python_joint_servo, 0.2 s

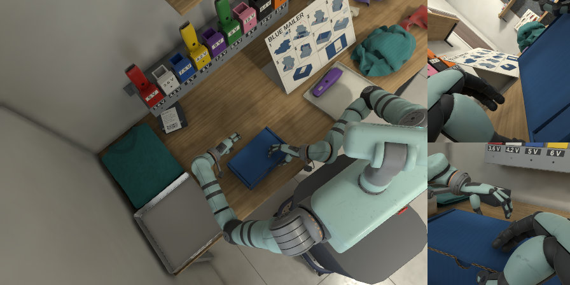R joints 47 30 -85 128 5 -79 141, 313 91 81, 9 69 -72, 97 11 23, 35, tips 14 21 103, 18 66 105, 3 72 104. L joints 25 32 -8 83 124 -85 -51, 485 172 56, 12 -53 -84, -17 82 -54, 49, tips 13 -8 105, 18 -70 106, 4 -70 105. Torso joints 259. Base. Camera 44 306 1268, 38 -5 -92, -56 -81 -19
right.servo_j([0.826, 0.516, -1.476, 2.228, 0.091, -1.387, 2.462])
right.gripper.move(0.035)
right.move_thumb(0.014, 0.021, 0.103)
right.move_index(0.018, 0.066, 0.105)
right.move_middle(0.003, 0.072, 0.104)
left.servo_j([0.430, 0.559, -0.142, 1.457, 2.170, -1.482, -0.883])
left.gripper.move(0.049)
left.move_thumb(0.013, -0.008, 0.105)
left.move_index(0.018, -0.070, 0.106)
left.move_middle(0.004, -0.070, 0.105)
torso.move(0.259)
base.move(0.000, 0.000, 0.000)

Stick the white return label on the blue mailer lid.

right.servo_j([0.826, 0.517, -1.475, 2.219, 0.097, -1.383, 2.464])
right.gripper.move(0.037)
right.move_thumb(0.014, 0.022, 0.103)
right.move_middle(0.000, 0.075, 0.105)
left.servo_j([0.364, 0.535, -0.061, 1.531, 2.047, -1.325, -0.858])
left.gripper.move(0.042)
left.move_thumb(0.013, -0.014, 0.104)
left.move_index(0.018, -0.066, 0.105)
left.move_middle(0.004, -0.067, 0.105)
